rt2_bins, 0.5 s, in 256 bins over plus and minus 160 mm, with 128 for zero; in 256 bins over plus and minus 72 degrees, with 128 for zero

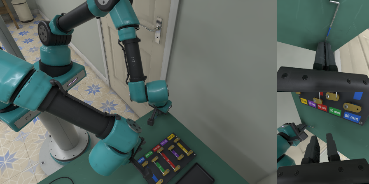R 691 -62 85, 12 68 -72, -15 -71 -69, 18. L 684 177 18, 4 32 -95, -99 14 0, 1. Camera 827 -322 657, -33 62 -71, 87 49 1

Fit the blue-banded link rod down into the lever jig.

0 128 128 128 128 128 128 205 128 128 143 128 128 128 255
